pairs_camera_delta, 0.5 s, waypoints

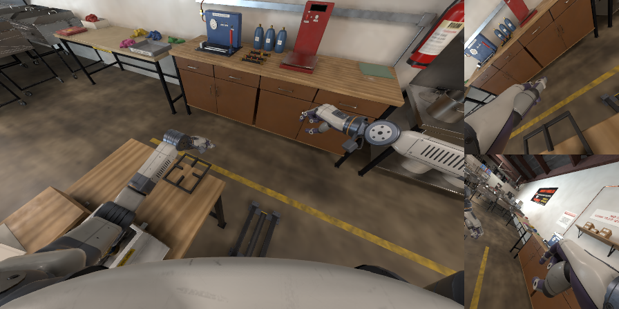R 277 -113 587, -34 14 93, -48 -88 -4, 17, tips 15 24 124, 15 69 125, 7 43 74, -10 40 66, -21 39 59. L -156 -4 801, 0 62 79, -44 71 -56, 0, tips 64 -96 80, 23 -80 105, 4 -84 112, -13 -78 106, -31 -69 91. Base. Head 0 52. Camera 1524, 0 -62 -79

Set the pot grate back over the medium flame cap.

R: position x=-1 y=-1 z=+2 rotation rx=-0.1 ry=+0.0 rz=-0.1 grip=+1 thumb thumb_x=+0 thumb_y=+0 thumb_z=+0 index index_x=+0 index_y=+0 index_z=+0 middle middle_x=+0 middle_y=+0 middle_z=+0 ring ring_x=+0 ring_y=+0 ring_z=+0 little little_x=+0 little_y=+0 little_z=+0 | L: position x=-1 y=-1 z=+2 rotation rx=+0.0 ry=+0.1 rz=-0.1 thumb thumb_x=+0 thumb_y=+0 thumb_z=-1 index index_x=+0 index_y=+0 index_z=+0 middle middle_x=+0 middle_y=+0 middle_z=+0 ring ring_x=+0 ring_y=+0 ring_z=+0 little little_x=+0 little_y=+0 little_z=+0 | base forward=-2 left=+1 turn_left=-1.3
